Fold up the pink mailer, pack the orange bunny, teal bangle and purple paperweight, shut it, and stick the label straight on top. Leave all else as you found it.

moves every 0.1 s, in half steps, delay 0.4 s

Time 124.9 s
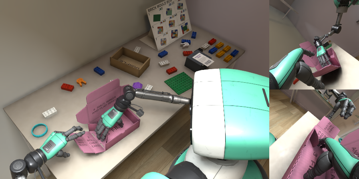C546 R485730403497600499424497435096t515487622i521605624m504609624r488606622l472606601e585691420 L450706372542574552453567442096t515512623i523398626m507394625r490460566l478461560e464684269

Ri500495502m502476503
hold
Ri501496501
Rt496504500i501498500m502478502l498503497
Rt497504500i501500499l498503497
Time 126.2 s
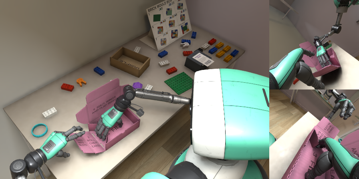C546 R485730403497600498425496434093t512491622i521598626m505598626r488606622l471606601e585691420 L450706372542574552453567442096t515512623i523398626m507394625r490460566l478461560e464684269

Rt502501500i499500500m499499502
Rt503500500m499501502
Ri500498501m499502502
R506522503t504500500m499504501 L496504499t500498501i500499500m500503500
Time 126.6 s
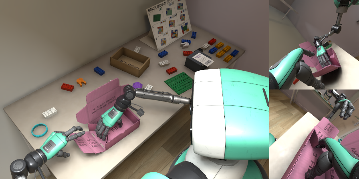C546 R485730403496600498425496434092t513492623i521599626m505598626r488606622l471606601e585691420 L450706372542574552453567442096t515512623i523398626m507394625r490460566l478461560e464684269

R506504503i501500500m499505501 L492510494501500499500
R496480496t503500500m499506501l500502497 L489514491t500495502i500502500m500505500
R479454481t500497500m499505500 L489514489t500493502i500499500m500501500
R476430479i501505499m500503499 L492512486501500499500t500485503i500504501m500504501r500500498l500500499
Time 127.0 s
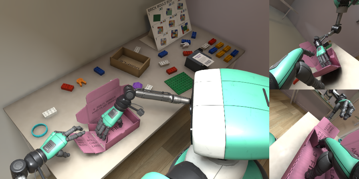C546 R485730403497600499425497434092t513492623i520598626m505599626r488606622l471606601e585691420 L450706372542574552453567442096t515512623i523398626m507394625r490460566l478461560e464684269

R487420487t498497500i500507498m500501498l499501499 L493514484t500496500i501503500m500504500r499500500l501500500
R507430504l500499500 L493514487t500499499
R525456523t499499500i500503499 L492514489501500499500t500503498i500502499m500504499r500500501
R545480540 L492514489t500499499i500503499m500505500
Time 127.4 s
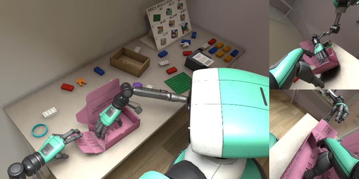C546 R483724401500600499425500434096t517490623i521599626m503606627r488606622l472606601e582690420 L448709370542574553454568442093t515506625i523398625m507398625r490460566l478461560e464684268

R560492553l499502499 L493514487t500496500i500504500m500505500
R570498560 L493514487500498500500t500495500i500505500m500505500
R571502562501498499500 L490514487t500495500i500505500m500505500
R570506560501494496500 L490514487501500499500t500495500i500505500m500505500
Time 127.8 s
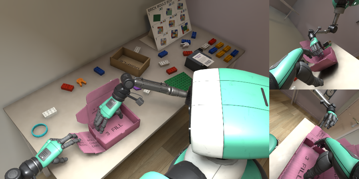C546 R486711403501600500425500434096t515488623i521606624m504606625r488606622l473602603e581685423 L446712366543573554455569443084t515502624i524403626m506403625r490460566l479461560e465685268

R567510554503492494500 L493514487t500495500i500505500m500505500
R552510542503492494500 L494512491i500502500m500502500
R525506520 Lt500487500i500506500m500506500r500500498l500500498
Lt500499500i500502500m500502500r499500500l499500500
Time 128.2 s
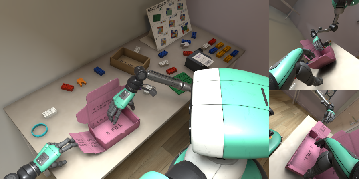C546 R500711416501600501426501433096t515488623i521606624m504606625r488606622l472604602e594684427 L444714364543572554455569443073t515497624i524409625m506409625r490460566l479461560e466685267

Lt500494500i500504500m500504500l500500499
Lt500505500i500499500m500499500r500500501l500500501
hold
R501500499 L501500499
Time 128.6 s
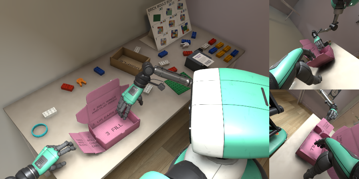C546 R509712423503600502429504430096t515488623i521606624m504606625r488606622l472604602e602683428 L443716362543572554456570444057t515487625i524415625m506415625r490460565l479461559e466686268

R504498499 L503498497
hold
L501498499
hold
hold
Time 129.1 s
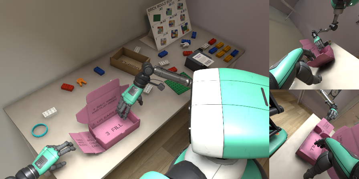C546 R509712423504600502429504430096t515488623i521606624m504606625r488606622l472604602e602683428 L443716362543572554456570444062t515491625i524415625m506415625r490460566l478461559e466686268

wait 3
Ri501500500m501500500r500490501l500498501
Ri502500500m502500500r500458494l502478507
Ri502500500r501440471l506446496
Rm502500500r502447447l507438469
Rr501473451l504459452
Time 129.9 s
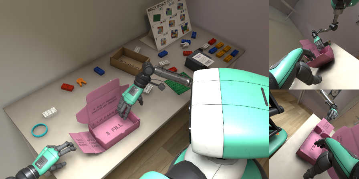C546 R509712423504600502429504430096t515488623i521606624m504606625r488606622l472604602e602682428 L444716362543572554456570443062t515492625i524414625m506414625r490460566l478461559e466686267

Rr500494472l501486464
Rr501500492l500500482
Rr501500498
Rr501500499l500501497
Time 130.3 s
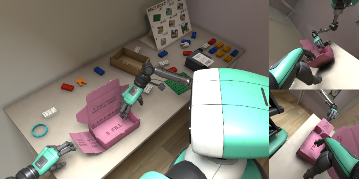C546 R509712423504600502429504430096t515488623i523606624m506606625r489546595l477552600e602682428 L444716362543572554456570444062t515492625i524414625m506414625r490460566l478461559e466686267

Rl501500498
Rt500503501i500498501m500497500l501500499 Lt500498500i500502500m500502500
R501502499t500504501i500496501m500498500r500500499l501500499 L501498499t500496500
R501502499503498500500t500502501i500495501m500498500 L503496500t500498500
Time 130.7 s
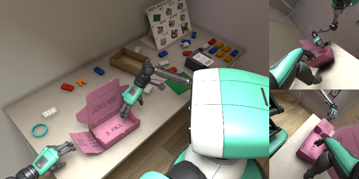C546 R509712423504600502429504430096t515487623i523606624m506606625r490540567l478538561e602682428 L444716362543572554456570444062t515492625i524414625m506414625r490460566l478461559e466686267

R500504500t500502500i500498500m500499500 L503494500t500496500i500502500m500502500
R500504500501498499500t500510502i500494501m500493500r500500499l500500499 Lt500490499i500506500m500506499r500500498l500500498
R499506499501498499500t500502501i501498500m500498500r500500501l500501500 L500498500t499500500i500501500m500501500r500500501l501500500
R499504499t500504500i501495500m500495500l500500501 L501498501t500493500i500505500m500505500r500500499l501500499
R500504500503498500500m500495500r500500501l500500501 Lt500502500i500501500m500501500r500500501l500500501
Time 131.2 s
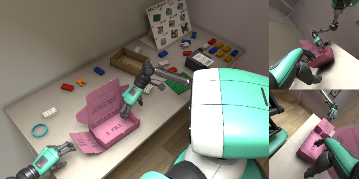C546 R509713423504600503429504430096t515491624i523602625m506604625r490540566l479539560e602683428 L444716362543572554456570444058t515489625i524416625m506416625r490460566l478461559e466686267

R501506499t500504499i500496500m500495500 L503498500t500499500i500503500m500502500l500500501
R501506499i500496500m500495500 L503498500t500498500i500502500m500501500
R500506500500498500500t500505500i500495500m500495500 Lt500499500m500502500
R500506500t500506500i500496500m500495500 L501498501t500496500i500502500
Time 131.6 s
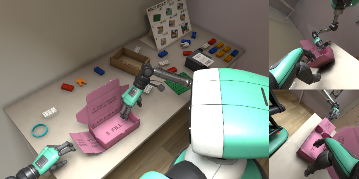C546 R509714423504600504430506429089t515495625i524597626m506600625r490540566l479539559e602683428 L444715362543572554456570444051t515485624i524419625m506419625r490460566l479461559e466686267

R500506500t500506501m500498500r500500499l500500499 L503498503t500499500i500502500
R500506500t501518500i499492500m500492499r500500498l500500498 Lt500497500m500501500
R500506500t500504500i500496500m500495500r500500499l501500500 L504500501t500493499i500504500m500503500r500500498l500500498
R501506499t500502499i500495500m500495500 L504500501t500499500i500501500m500501500r499500500l501500500
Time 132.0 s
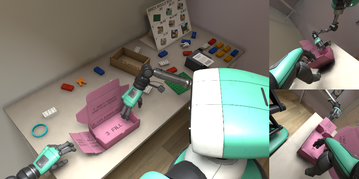C546 R509715423504600505431507428079t515499624i524592625m506594625r490540567l479539560e602683428 L445715362543572554456570444045t515483624i524423625m506422625r490460566l479461560e466686266

R501506499t500502499i500496500m500496500 L503500503i500501500m500502500r500500501l501500500
R500508500t500516498i499491499m500492499r500501498l500500498 L503500503r500500501l500500501
R500508500t500504500i500496500m500496500r500500501l499500500 L503500503
R500508500t499501501i500497500m500496501 L504502501501500499500m500501500
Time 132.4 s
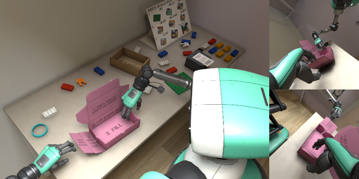C546 R509716423504600505431507428058t516513625i523585625m506586625r490540565l479539559e602683428 L445715363543572554456570443040t515479624i524425625m506424625r490460566l479461559e466686266

R500508500t500501500i500498500m500498500r500500501l500500501 L504502501t500499500i500501500m500499500
R500508500t500501500i500498500m500498500 L503504503t500499500m500501500e499496499
R500508500t500504500i500495500m500495500 L503504503
R500508500t500503500 L501504501t500496500i500502500m500502500r500500499l500500499
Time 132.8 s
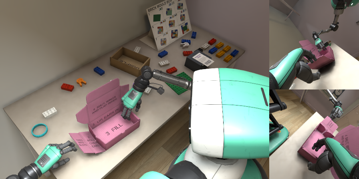C546 R509718422504600505431507428044t515520623i523578625m506580624r490540564l479539558e602684427 L446715363543572554456570444039t515480624i524426625m506426625r490460566l479461560e466686266

R501510499i500495500m500496500 L501504501501500499500t500499500i500501500r500499500l501500500
R501510499t500503500i500495500m500495500 L503506503r500500501
R500508500t500503500m500495500 L503508503501500499500t500502500r500500501
R500508500t500503500i500496500 L504508501
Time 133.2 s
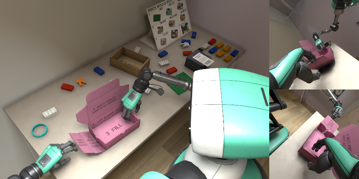C546 R509720423504600505431507428042t515519624i523576625m506576625r490540566l479539559e602685427 L446716364544571555456570444037t515479624i524427625m506427625r490460566l478461560e466686266

R500510500t500503500i500496500m500495500 L503508500501500499500
R500510500t500503500i500496500m500495500 L501508501
R500510500t500506500i500496500m500495500 L501508501501498499500
R500510500t500504500i500495500m500495500 L501506501
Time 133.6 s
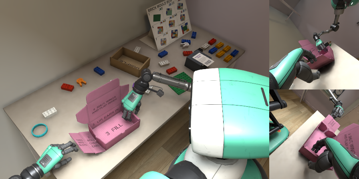C546 R509722422504600505431507428033t515523624i523570625m506571625r490540566l479539559e602685427 L447717364545570555457571445036t515478624i524428625m506427625r490460566l479461560e467687267

R500510500t500504500i500495500m500496500
Rt500504500m500497500r500500501
hold
Rt500505499i500497499m500497499r500500501
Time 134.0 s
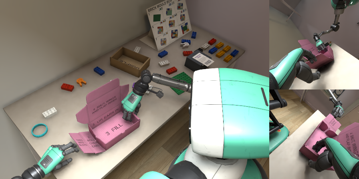C546 R509724423504600505431507428025t515526624i523566625m506566625r490540566l479539559e603686426 L447719365545570556458572445036t515479624i524428625m506427625r490460566l479461560e467688268

R503504500t501516495i499491498m500491497r500500499l500500498
Rt503527489i498485495m499486494r500500497l501500497
Rt504531484i497483493m499485492
Rm499488493r500500497l501501497 L500498500
